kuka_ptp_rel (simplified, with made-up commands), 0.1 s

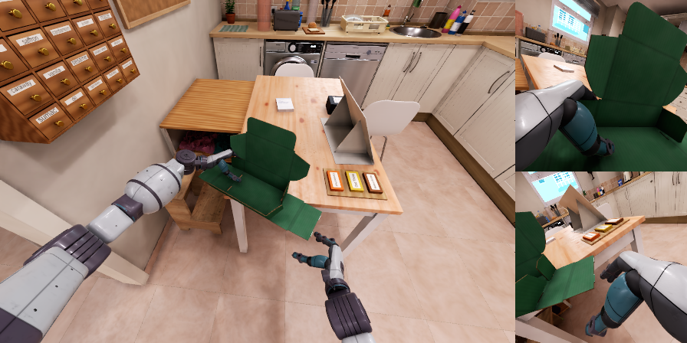R joints -8 16 -10 128 -17 -38 98, 479 -163 720, 57 56 -60, 66 -75 -8, 101, tips 21 -3 154, 29 118 157, 6 119 155. L joints 60 34 -43 67 120 -48 -31, 789 117 772, -20 -78 -60, -87 42 -25, 67, tips 23 -12 154, 29 -94 155, 5 -105 154. Torso joints 467. Base. Head 4 48. Camera 199 5 1425, 67 5 -74, 7 -100 0

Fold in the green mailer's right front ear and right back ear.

R: PTP_REL {A1 0.22, A2 -0.22, A3 -0.17, A4 -0.08, A5 -0.13, A6 -0.15, A7 -0.11}
R: GRIP(103.0)
R: SET_thumb({thumb_x -0.1, thumb_y 1.4, thumb_z 0.1})
R: SET_index({index_x -0.2, index_y 2.5, index_z -0.2})
R: SET_middle({middle_x -0.1, middle_y -1.3, middle_z 0.0})
L: GRIP(65.1)
